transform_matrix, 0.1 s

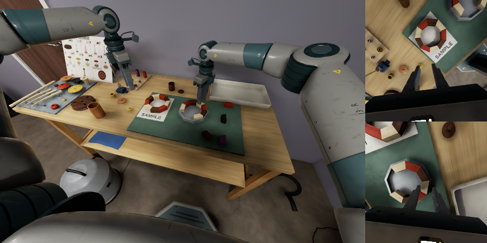R 706 26 67, 0 0 -100, 87 -49 0, 39. L 610 390 174, -1 -1 -100, -65 -76 1, 39. Camera 133 19 520, 64 13 -75, 21 -98 0
right matrix: 0.487 0.874 0.000 0.706 0.874 -0.487 -0.001 0.026 -0.001 0.001 -1.000 0.067; gripper: 0.039
left matrix: 0.763 -0.647 -0.009 0.610 -0.647 -0.763 -0.005 0.390 -0.004 0.010 -1.000 0.174; gripper: 0.039

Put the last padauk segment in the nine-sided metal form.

right matrix: 0.352 0.936 -0.001 0.718 0.936 -0.352 -0.002 -0.023 -0.002 0.000 -1.000 0.077
left matrix: 0.763 -0.647 -0.009 0.610 -0.647 -0.763 -0.003 0.390 -0.005 0.008 -1.000 0.174
